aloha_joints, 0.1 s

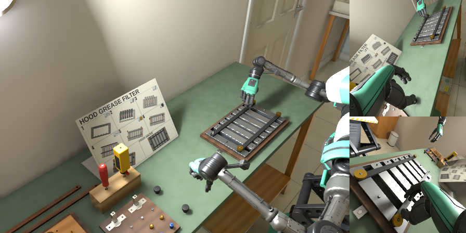R joints 61 48 -30 84 96 -100 -67, 522 -262 56, 0 0 -100, -6 100 0, 29, tips 15 27 124, 24 71 126, 6 71 125, -10 40 66, -21 39 59. L joints 85 88 -59 98 116 -78 -41, 470 402 154, 0 1 -100, -63 78 1, 37, tips 15 -21 125, 24 -73 125, 7 -73 125, -10 -40 66, -21 -40 59. Torso joints 194. Base. Camera 227 1053 991, 39 -68 -62, -87 -50 1
[1.487, 1.543, -1.029, 1.702, 2.017, -1.354, -0.722, 0.39, 0.015, -0.021, 0.125, 0.024, -0.073, 0.125, 0.007, -0.073, 0.125, -0.010, -0.040, 0.066, -0.021, -0.040, 0.059, 1.056, 0.833, -0.522, 1.468, 1.670, -1.752, -1.166, 0.30, 0.015, 0.027, 0.124, 0.024, 0.071, 0.126, 0.006, 0.071, 0.125, -0.010, 0.040, 0.066, -0.021, 0.039, 0.059, 0.194, 0.000, 0.000, 0.000]

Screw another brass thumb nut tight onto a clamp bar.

[1.488, 1.543, -1.029, 1.703, 2.017, -1.354, -0.722, 0.39, 0.015, -0.021, 0.125, 0.024, -0.073, 0.125, 0.007, -0.073, 0.125, -0.010, -0.040, 0.066, -0.021, -0.040, 0.059, 1.085, 0.823, -0.527, 1.399, 1.659, -1.771, -1.215, 0.32, 0.013, 0.024, 0.124, 0.024, 0.071, 0.126, 0.006, 0.070, 0.125, -0.010, 0.040, 0.066, -0.021, 0.039, 0.059, 0.194, 0.000, 0.000, 0.000]
